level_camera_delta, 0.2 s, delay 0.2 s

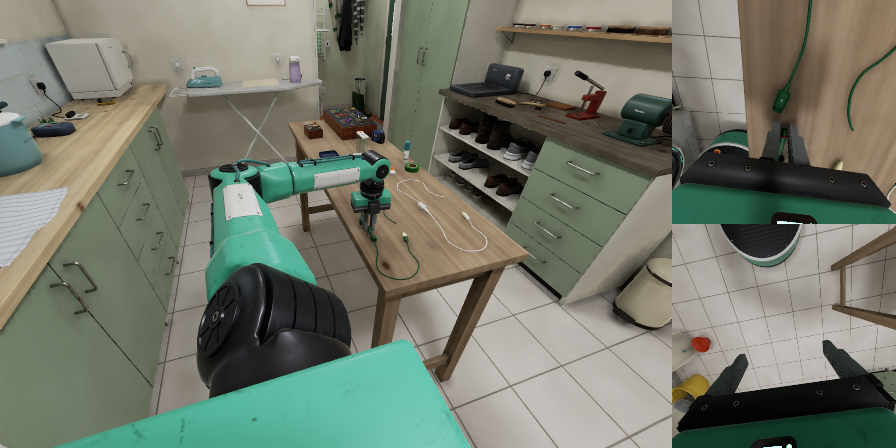R 516 317 116, -1 100 0, -30 0 96, 110. L 102 551 721, 0 100 0, 98 0 18, 12. Camera 566, 0 60 80, 100 0 0

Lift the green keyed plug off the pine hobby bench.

R443523545515523513431 L519486441478494499488
